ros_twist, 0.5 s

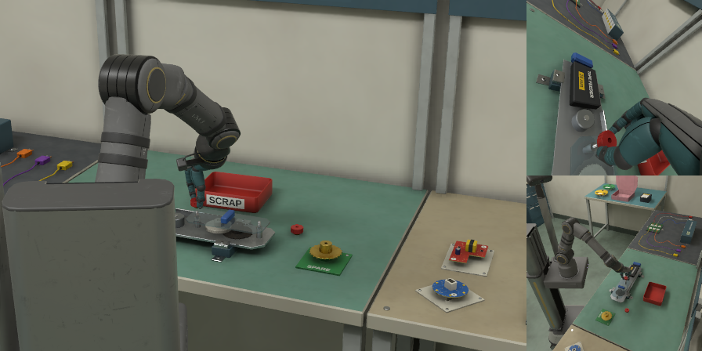R 482 -115 935, 0 0 -100, 93 37 0, 11, tips 13 22 104, 13 54 105, 5 38 53. Base. Camera -1179 -163 1664, 92 -5 -38, -5 -100 0

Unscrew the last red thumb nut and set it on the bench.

twist: {linear: {x: 0.122, y: 0.048, z: 0.027}, angular: {x: 0.01, y: 0.00, z: -0.62}}
gripper: {position: 0.000}
thumb: {thumb_x: 0.000, thumb_y: 0.000, thumb_z: 0.000}
index: {index_x: 0.000, index_y: 0.000, index_z: 0.000}
middle: {middle_x: 0.000, middle_y: 0.000, middle_z: 0.000}
cmd_vel: {linear: {x: 0.000, y: 0.000}, angular: {z: 0.000}}
